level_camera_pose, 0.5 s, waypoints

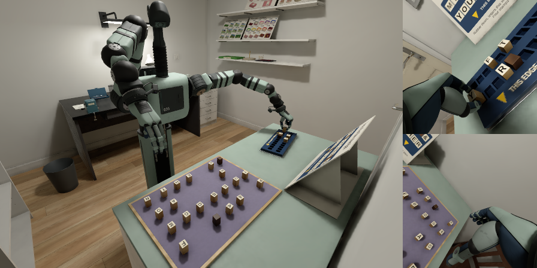R -136 258 468, 0 100 0, 66 0 -75, 81, tips 13 -10 103, 18 89 104, 3 90 105, -11 90 102. L 538 516 1099, 0 100 0, -81 0 59, 7, tips 13 -26 104, 13 -53 105, 6 -38 52, -9 -36 47. Base. Camera 561, 0 45 89, 100 1 0
R466565367500600500566500425081t500500500i500500500m500500500r500500500 L635629525500600500419500559007t500500500i500500500m500500500r500500500 B500500500

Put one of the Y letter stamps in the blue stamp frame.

L635632525500600500419500559000t501484495i503515494
